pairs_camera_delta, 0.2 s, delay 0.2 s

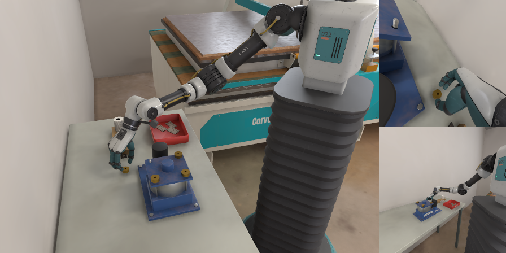R -244 141 1127, 1 85 53, -64 41 -65, 32, tips 15 24 124, 23 71 125, 6 70 125, -10 41 66, -21 39 59. Base. Camera 754, -1 -85 -53

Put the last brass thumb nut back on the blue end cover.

position x=-1 y=+18 z=+11 rotation rx=+0.0 ry=+0.0 rz=+0.1 grip=-17 thumb thumb_x=+0 thumb_y=+8 thumb_z=+1 index index_x=+0 index_y=-8 index_z=+1 middle middle_x=+0 middle_y=-8 middle_z=+0 ring ring_x=+0 ring_y=+0 ring_z=+0 little little_x=+1 little_y=+0 little_z=-1 | base forward=+0 left=+0 turn_left=+0.0
